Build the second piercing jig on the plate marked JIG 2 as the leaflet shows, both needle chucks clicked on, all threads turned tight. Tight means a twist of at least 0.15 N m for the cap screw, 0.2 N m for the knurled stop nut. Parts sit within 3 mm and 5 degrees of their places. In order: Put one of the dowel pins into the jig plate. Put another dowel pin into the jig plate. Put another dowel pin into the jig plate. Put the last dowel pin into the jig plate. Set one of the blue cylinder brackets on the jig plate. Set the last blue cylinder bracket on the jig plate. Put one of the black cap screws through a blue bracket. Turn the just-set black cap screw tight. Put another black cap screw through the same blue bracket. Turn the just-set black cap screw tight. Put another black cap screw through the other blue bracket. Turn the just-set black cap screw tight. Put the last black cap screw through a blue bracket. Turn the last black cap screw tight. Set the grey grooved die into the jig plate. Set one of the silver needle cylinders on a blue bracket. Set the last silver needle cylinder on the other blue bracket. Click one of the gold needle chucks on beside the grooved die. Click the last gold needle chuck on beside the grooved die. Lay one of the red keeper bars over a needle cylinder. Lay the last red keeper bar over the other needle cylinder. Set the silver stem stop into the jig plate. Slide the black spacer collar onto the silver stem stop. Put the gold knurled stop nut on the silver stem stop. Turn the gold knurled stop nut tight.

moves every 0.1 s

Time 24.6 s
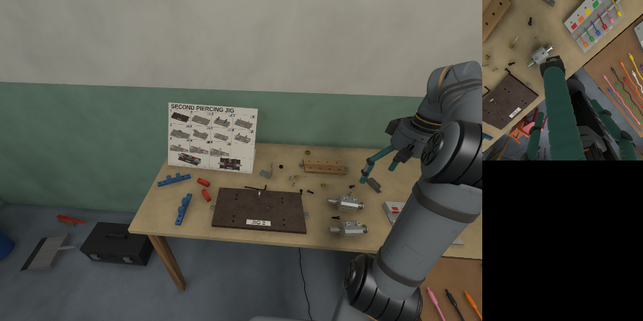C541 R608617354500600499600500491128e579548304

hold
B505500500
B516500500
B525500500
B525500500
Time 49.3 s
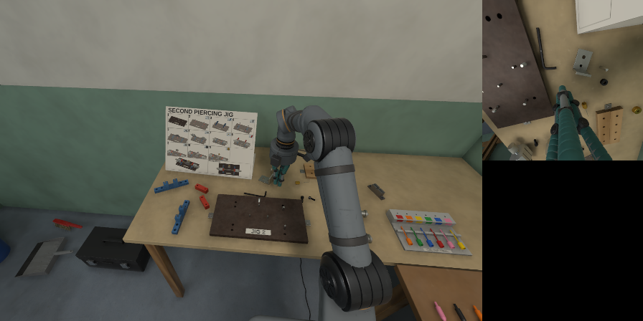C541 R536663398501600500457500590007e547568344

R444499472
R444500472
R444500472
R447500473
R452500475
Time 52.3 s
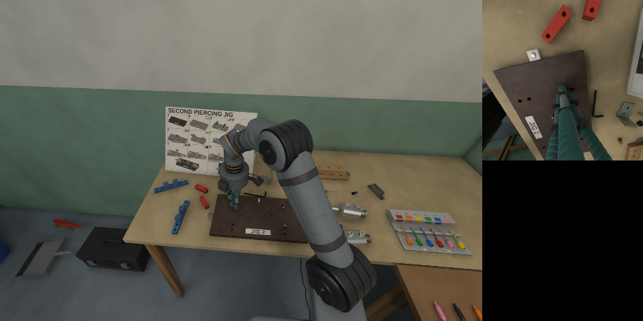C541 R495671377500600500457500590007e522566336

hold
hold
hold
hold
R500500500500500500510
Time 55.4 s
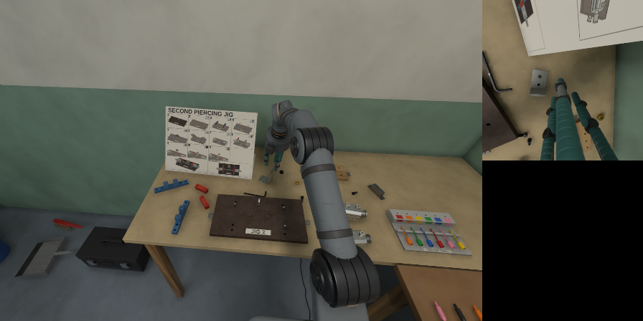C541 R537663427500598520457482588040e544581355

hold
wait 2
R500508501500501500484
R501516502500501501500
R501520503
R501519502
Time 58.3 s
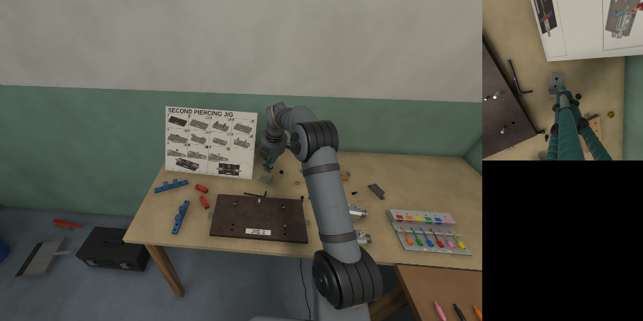C541 R529661415500598518462483591007e541571347

R469502449494505500500
R469502449494505500500
R469502449494506500500
R469502449494506500500
R468502450494505501500
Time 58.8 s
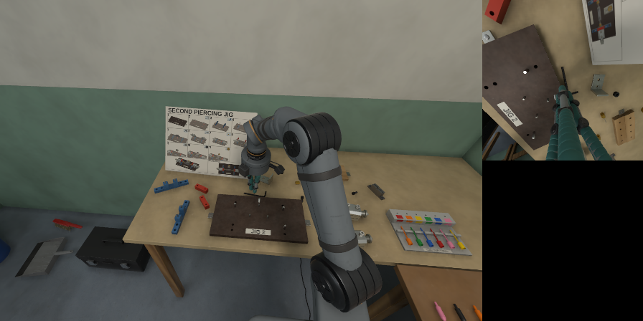C541 R512662387501600510472491595007e533560333

R469502450494505501500
R469502450494505501500
R471502453495505501500
R474502458496504500500
R481506470496503500500
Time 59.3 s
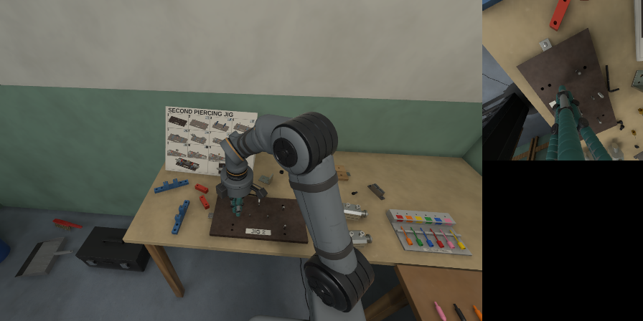C541 R497663364501600503480498598007e526555322

R488510482
R495509492498501501500
R498505497
R500502500
hold
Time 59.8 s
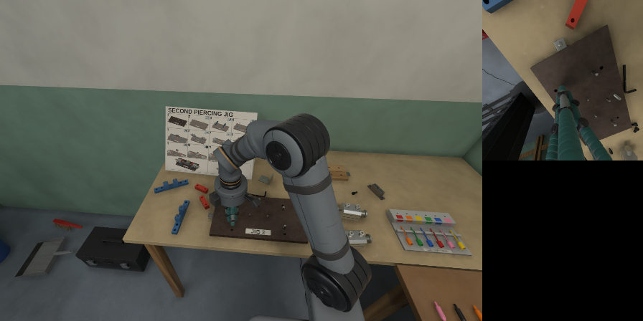C541 R493666356500600499482501598007e524556322

hold
hold
R500500500
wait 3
R500500501500499500500
R500502502
R500504501
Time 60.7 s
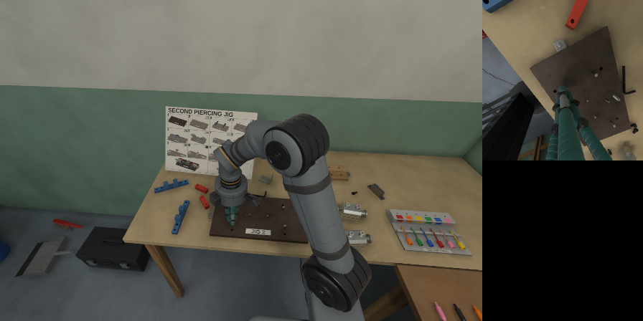C541 R493667357500600499482501598007e523556323

R500505500
R500505500501500500500
R500506500
R500506500
R500506500
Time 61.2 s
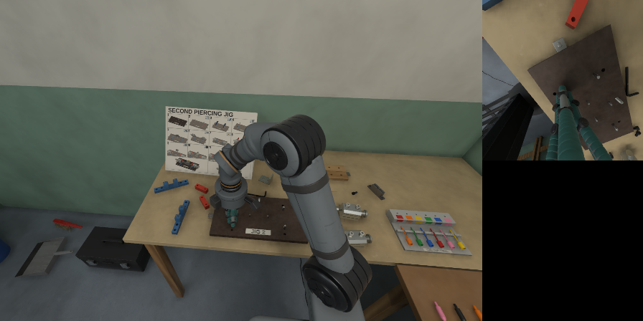C541 R493670357500600500482500598007e522557323

R500505500
R500505500
R500504500
R500500500
hold
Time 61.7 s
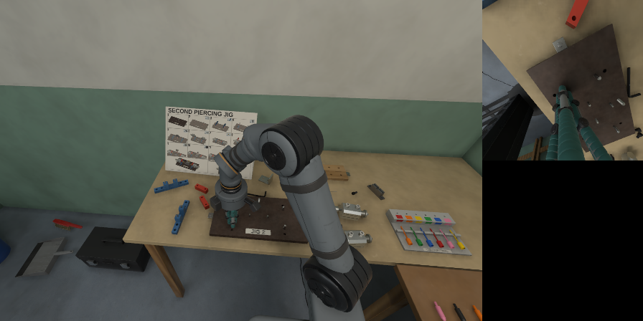C541 R493671357500600500482500598007e522558324

hold
hold
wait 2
R500500500500500500510
R500500500500500500509
hold
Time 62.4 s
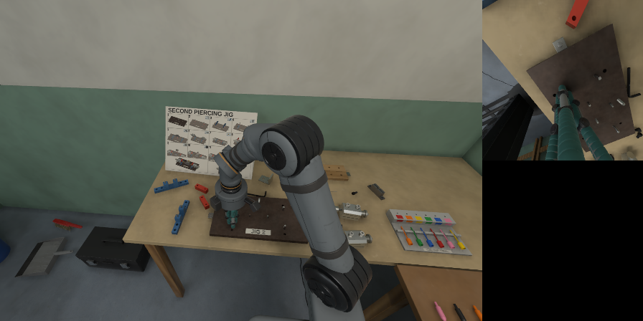C541 R493671357500600500482500598012e522558324

hold
R500497500
R500489500
R493482501500499500540
R478481504500497500540
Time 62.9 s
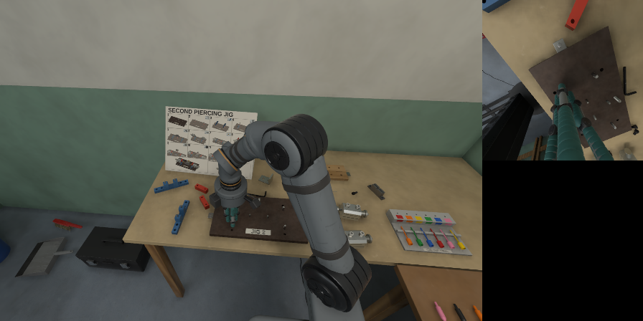C541 R492667357500600500481500598016e523556322

R463484507499495499540
R451491510499494499538
R445495511500493500500
R443497511500493500500
R445497510501493500500
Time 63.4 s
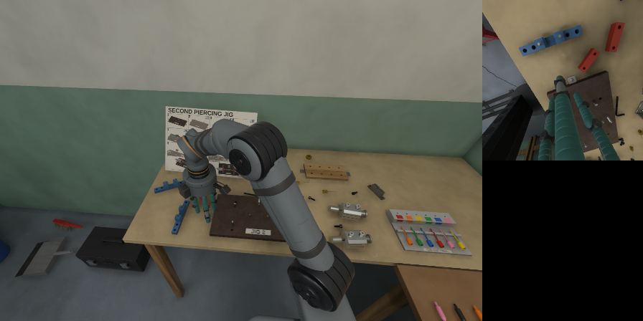C541 R466661362501600499470502595056e505563326

R449497509501493500500
R457497508501494501500
R467498507501496501500
R478499505501497501500
R487499503
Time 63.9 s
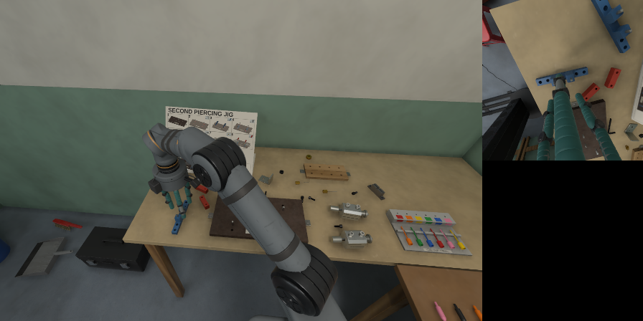C541 R445660366501600499461501592060e488574329

R494499502
hold
hold
hold
hold
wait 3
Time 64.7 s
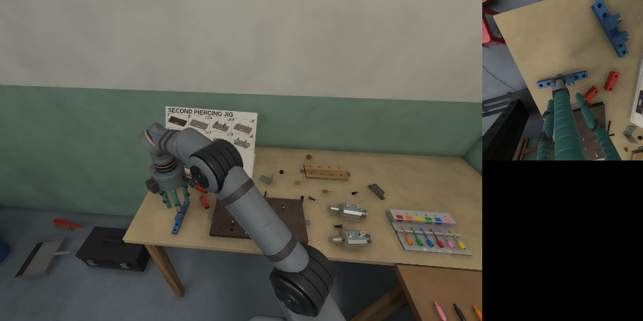C541 R444660367501600500461500592060e487574329

R500508502500500500490
R500517503
R500523503
R500523502
R500522501
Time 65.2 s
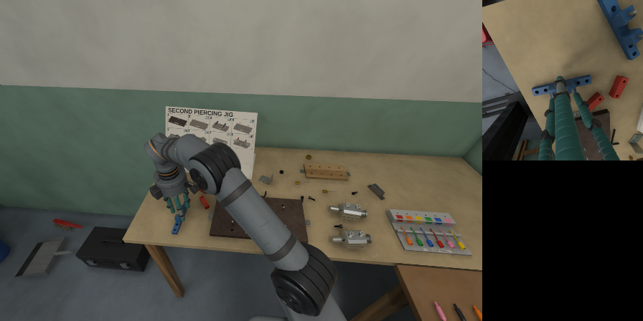C541 R444670368501600500461501592050e486578331

R500519500
R500513500
R500506500
R500502500
hold
hold
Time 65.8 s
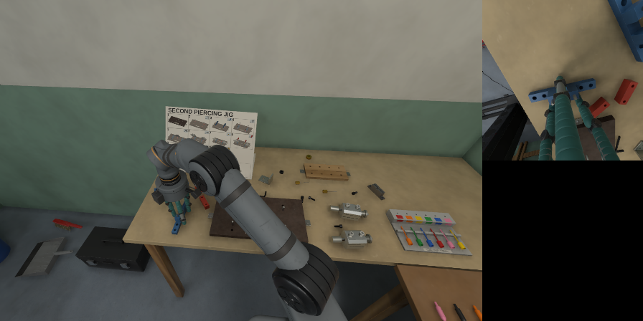C541 R444675368501600500461500592050e486580332

R500500500500500500460
R500500500500500500460
R500500500500500500460
R500500500500500500460
R500500500500500500464
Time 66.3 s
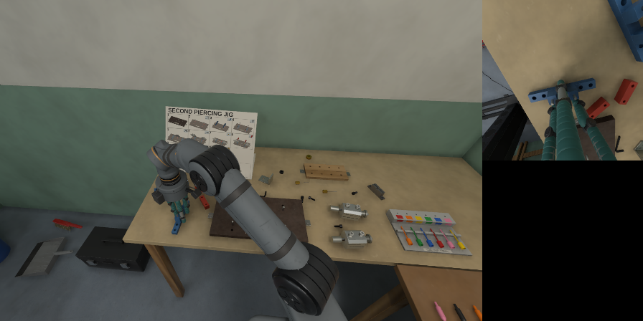C541 R444675368501600500461500592032e486580332

hold
hold
hold
hold
hold
R500490500
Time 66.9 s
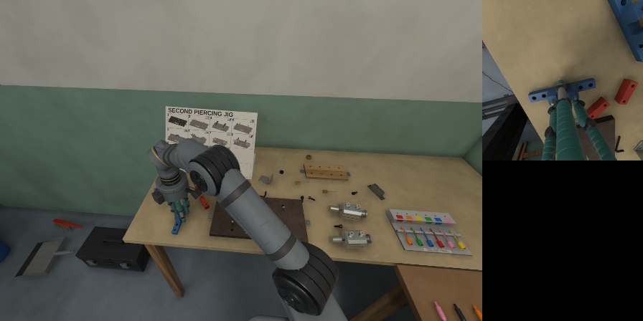C541 R444674368501600500461501592031e486580332

R503481500
R517475500
R535476500
R550482500500499500500
R558489500499498500500
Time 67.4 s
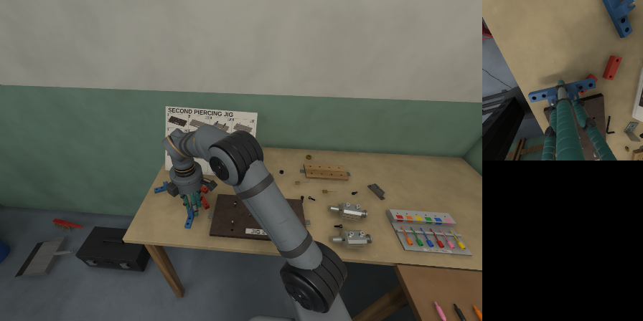C541 R460664368500600501460500591031e497570330

R561492499
R560492500499499499500
R557492499
R551494499499499499500
R539499500
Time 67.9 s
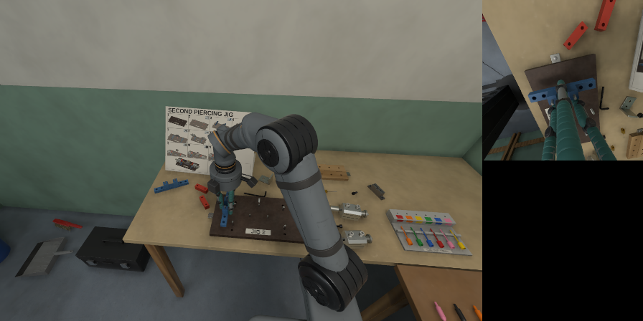C541 R491661368500600500458500591031e520559327

R525504500500499500500
R511506500
R503504500
R501502500
hold
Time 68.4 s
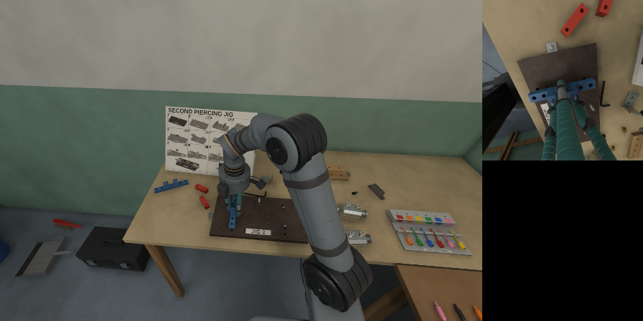C541 R496664367501600500457500590031e525558327

hold
hold
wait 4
R499499499499500500500
R499500499
R499503500
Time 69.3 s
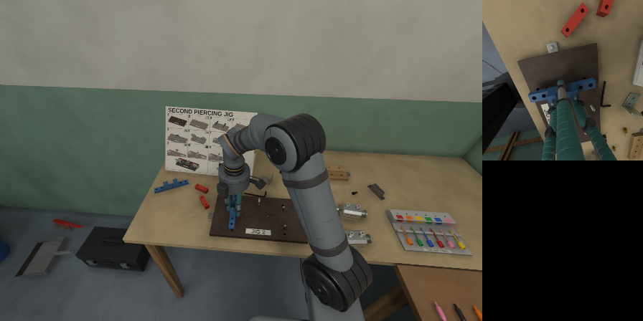C541 R495664367501600499457501590031e524559327

R500504500
R501504499
R501504499
R500504500
R499504500
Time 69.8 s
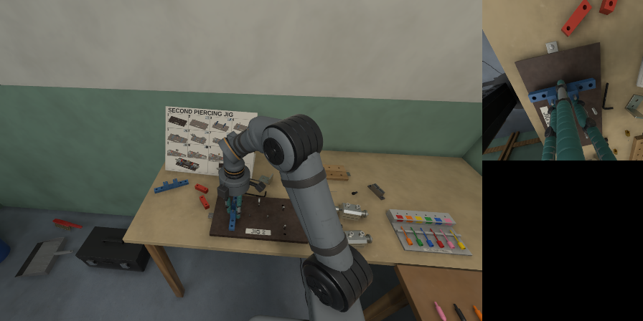C541 R495667367501600499457501590031e524560329

R500504500
R500504499
R500504500
R500505500
R501505500
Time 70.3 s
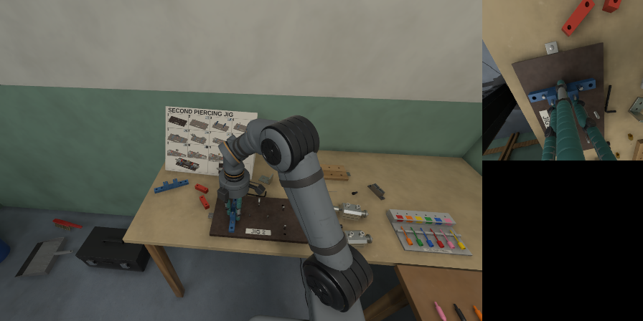C541 R495671367500600499457501590031e523561330

R501503500
R500498500
hold
R500499500
hold
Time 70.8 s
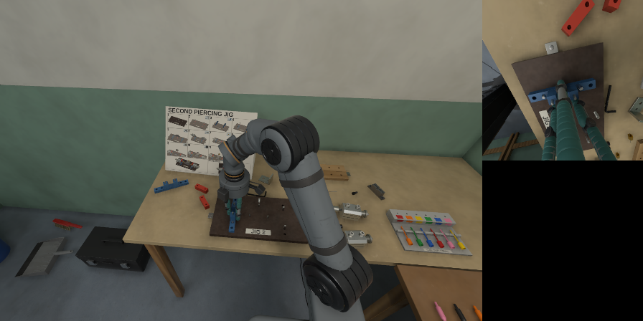C541 R495670367501600499457501590031e523561330

hold
hold
R500500500500500500510
R500500500500500500509
hold
hold
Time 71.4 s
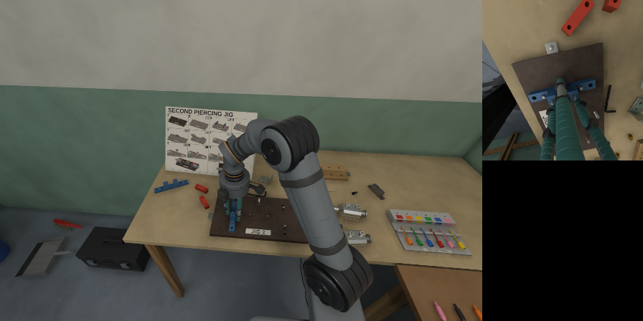C541 R495671367500600499457501590040e523561330

R500496499
R500487499
R499477500
R497468502
R489466506502497499540
